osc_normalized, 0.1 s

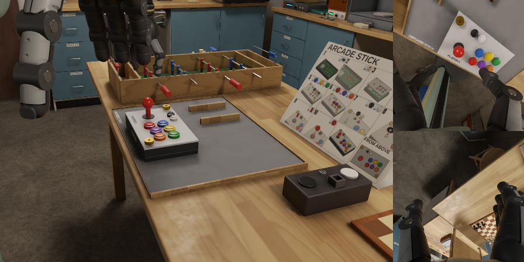R 493 -265 417, 0 0 -100, 0 100 0, 126, tips 0 -75 145, 23 74 147, 0 74 147, -23 74 147. L 281 420 210, 1 0 -100, 89 -46 1, 74, tips 0 47 145, 23 -102 129, 0 -45 146, -23 -102 130. Base. Camera 655 -545 507, -20 88 -44, 97 23 2

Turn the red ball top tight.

done
